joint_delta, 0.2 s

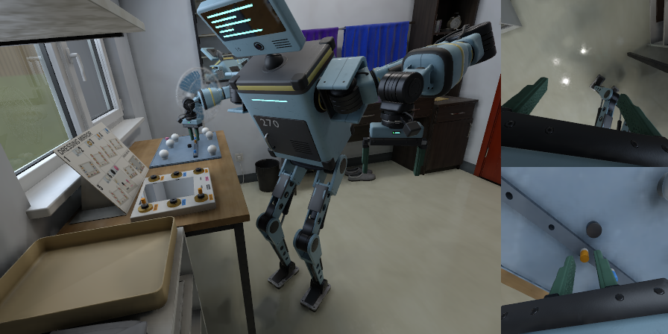R joints 124 138 -102 109 -97 82 -46, 90 -672 54, -2 -2 -100, 30 -95 1, 30. L joints 82 125 -55 141 -75 76 -135, 237 460 171, -1 1 -100, 41 -91 -1, 110. Torso joints 361. Base. Camera 927 646 474, -64 -66 -39, -69 72 -9

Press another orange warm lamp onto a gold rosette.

R503497477495491480501500
